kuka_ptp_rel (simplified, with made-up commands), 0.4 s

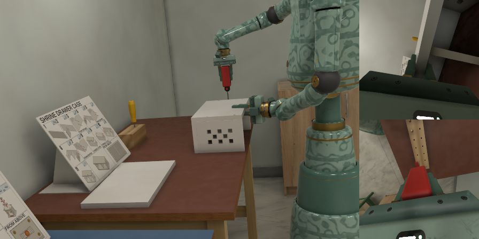R joints 52 70 -67 81 105 -88 -51, 413 -509 1017, -1 0 -100, 100 -6 -1, 42. L joints 2 5 -62 72 -97 -53 46, 363 -52 939, 94 -35 0, 0 0 -100, 17. Torso joints 507. Base. Camera 298 1729 1297, 17 -96 -21, -98 -15 -11

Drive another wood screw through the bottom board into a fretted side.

R: PTP_REL {A1 -1.10, A2 -0.88, A3 -0.18, A4 -1.20, A5 -1.08, A6 1.78, A7 -0.98}
R: GRIP(31.8)
L: GRIP(0.0)
